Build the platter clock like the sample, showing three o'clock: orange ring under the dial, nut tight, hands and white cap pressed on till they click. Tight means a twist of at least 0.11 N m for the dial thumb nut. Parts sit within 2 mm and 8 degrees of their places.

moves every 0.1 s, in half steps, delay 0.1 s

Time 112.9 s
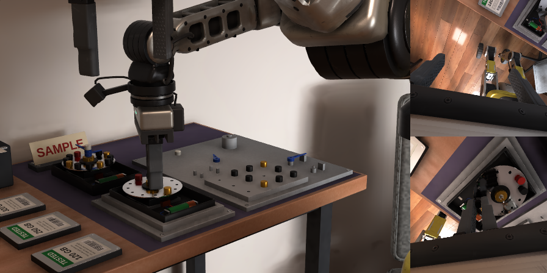C516 R478593492500600500481500598011e533526536 L476535433500600500557500582110e492481362

hold
hold
hold
R500502500
R500506500
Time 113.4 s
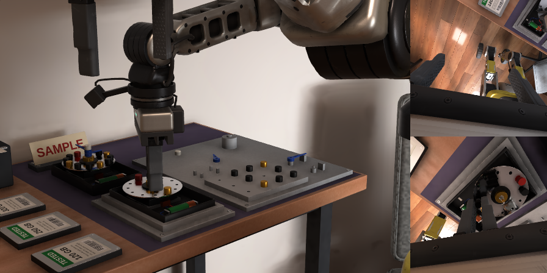C516 R478593492500600500481500598011e533526536 L476535433500600500557500582110e492481362

R500508500
R500508500
R500506500
hold
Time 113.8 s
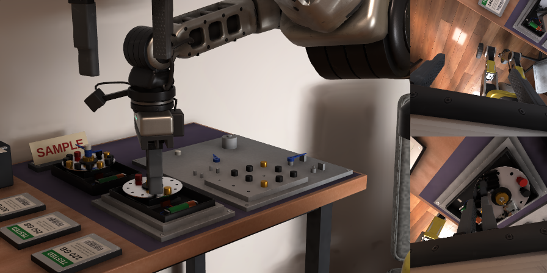C516 R478595492500600500481500598011e533527536 L476535433500600500557500582110e492481362

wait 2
R500502500
R500506500
hold
R500502500500500500506
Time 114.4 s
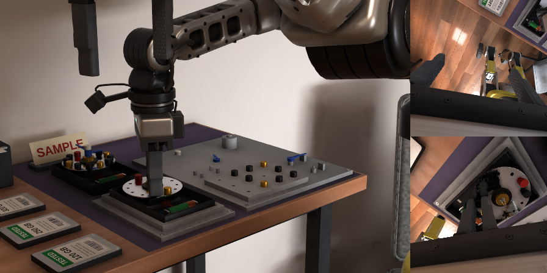C516 R478596492500600500481500598011e533528536 L476535433500600500557500582110e492481362

hold
hold
hold
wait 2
R500492500
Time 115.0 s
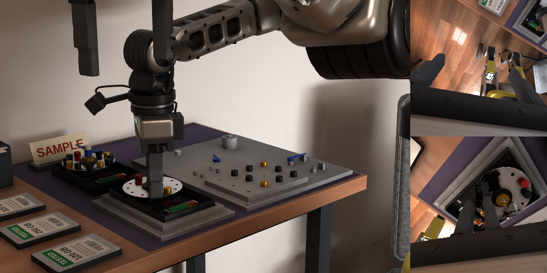C516 R478596492500600500481500598017e533528536 L476535433500600500557500582110e492481362

R504482504
R524474527500506500500
R548472551500512500505
R565478571500516500500e559474579
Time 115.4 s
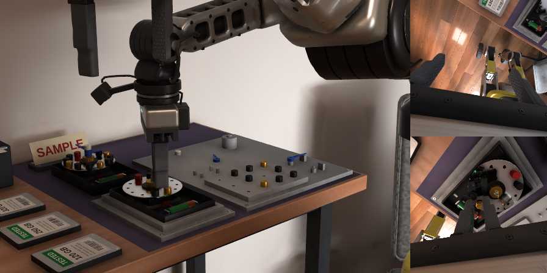C516 R481592496500600500484500599017e535526539 L476535433500600500557500582110e492481362

R572488578500516500500
R573496580499516499500
R573502577499516499500
R572510575500516500500
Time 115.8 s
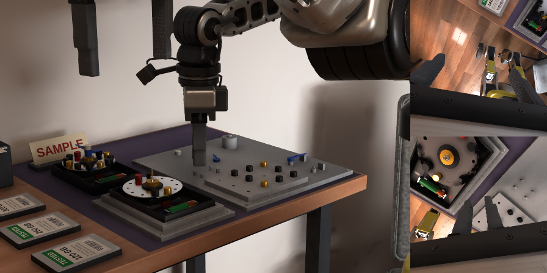C516 R496589512500600500496500600022e549522556 L476535433500600500557500582110e492482362

R564518569500514500500
R548526551500512497500
R529528533500508497500
R513522515
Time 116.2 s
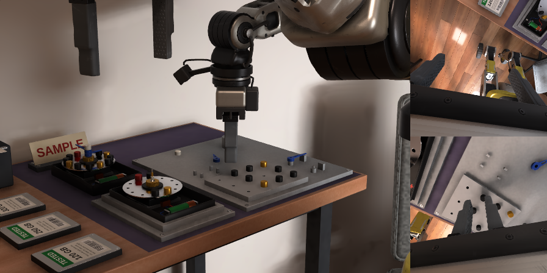C516 R509594526500600500506500600022e566524567 L476535433500600500557500582110e492482362

R504514504500502500500
R500508500
R500506500
hold
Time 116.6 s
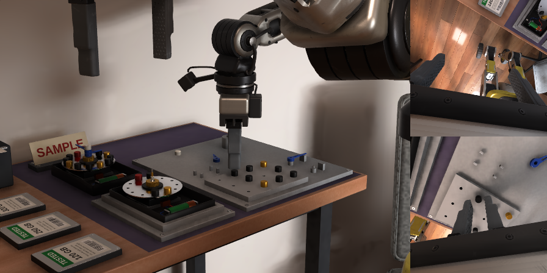C516 R509596526500600500507500600022e567525567 L476535433500600500557500582110e492482362

hold
hold
R500506500
R500514500
R500516500
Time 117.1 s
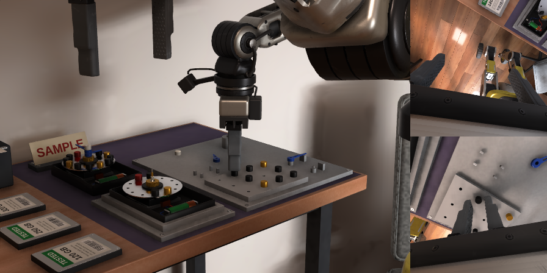C516 R509597526500600500507500600022e567525567 L476535433500600500557500582110e492481362

R499514501
R497510500
hold
R500502500
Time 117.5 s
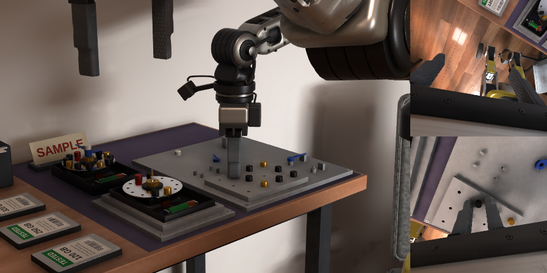C516 R509600526500600500507500600022e566527567 L476535433500600500557500582110e492481362

R500500500500500500487
hold
R500500500
hold
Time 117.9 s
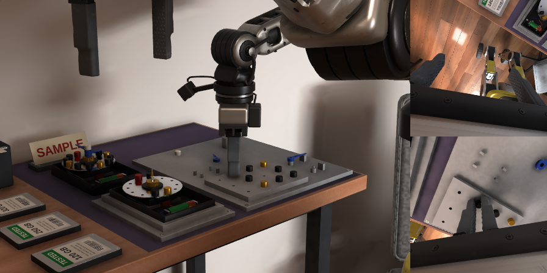C516 R509600526500600500507500600011e566527567 L476535433500600500557500582110e492481362

R500498500
R501490499500500500497
R497478497
R477464489500506500500
R455458479500514500500
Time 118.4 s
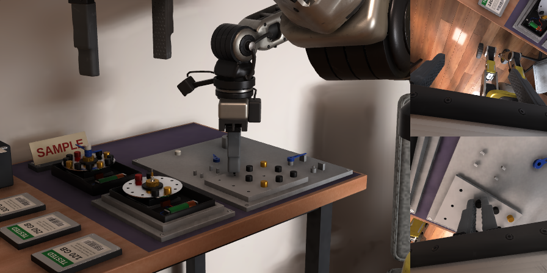C516 R507596525500600500509500600011e565525566 L477535433500600500557500582110e492482362

R437464468501518499500e440478468
R426474461501518499500
R425484460500516500500
R426490461500516503500
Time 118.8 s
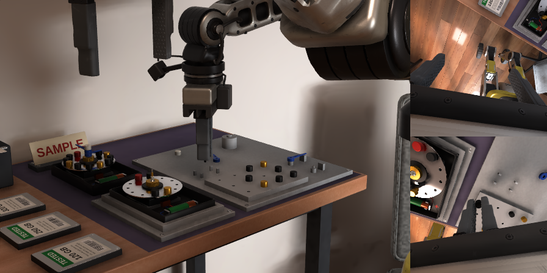C516 R494590519501600500520500598011e555522560 L476535433500600500557500582110e492481362

R436496466501514501500
R446502473500512500500
R462508481500510500500
R474514488501508501500
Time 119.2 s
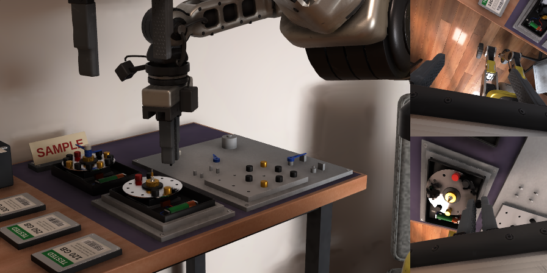C516 R481590512501600500530500595011e543523550 L476535433500600500557500582110e492481362

R486514493
R496514498
R500510500499500501500
R500506500
